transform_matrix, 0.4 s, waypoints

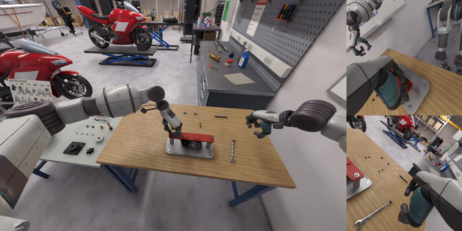R 593 -364 179, 0 -1 -100, 96 27 0, 13, tips 24 34 133, 26 82 136, 8 54 93. L 569 68 116, 0 1 -100, 42 91 1, 0, tips 24 -43 133, 28 -71 135, 9 -53 85. Base. Camera 156 10 671, 71 9 -70, 12 -99 0
right matrix: -0.265 0.964 0.000 0.593 0.964 0.265 -0.008 -0.364 -0.008 -0.002 -1.000 0.179; gripper: 0.013; thumb: 0.024 0.034 0.133; index: 0.026 0.082 0.136; middle: 0.008 0.054 0.093
left matrix: -0.908 0.420 0.002 0.569 0.420 0.908 0.011 0.068 0.002 0.011 -1.000 0.116; gripper: 0.000; thumb: 0.024 -0.043 0.133; index: 0.028 -0.071 0.135; middle: 0.009 -0.053 0.085
base: 0.000 0.000 0.000

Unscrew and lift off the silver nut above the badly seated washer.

right matrix: -0.256 0.967 0.000 0.593 0.967 0.256 -0.007 -0.365 -0.007 -0.002 -1.000 0.179; gripper: 0.014; index: 0.027 0.083 0.136
left matrix: -0.968 -0.250 0.007 0.570 -0.250 0.968 0.001 0.070 -0.007 -0.001 -1.000 0.116; thumb: 0.025 -0.052 0.129; index: 0.029 -0.063 0.131; middle: 0.009 -0.054 0.080
